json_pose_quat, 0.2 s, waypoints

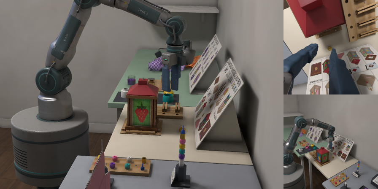R 290 -474 178, 0 0 -100, 100 5 0, 38. Base. Camera -904 -1454 637, 68 66 -30, 70 -71 1
{"arm": {"position": [0.290, -0.474, 0.178], "rotation": [0.002, 0.688, 0.726, -0.001], "gripper": 0.038}, "base": [0.000, 0.000, 0.000]}

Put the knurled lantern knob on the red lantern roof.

{"arm": {"position": [0.300, -0.488, 0.126], "rotation": [0.004, 0.580, 0.814, -0.004]}}
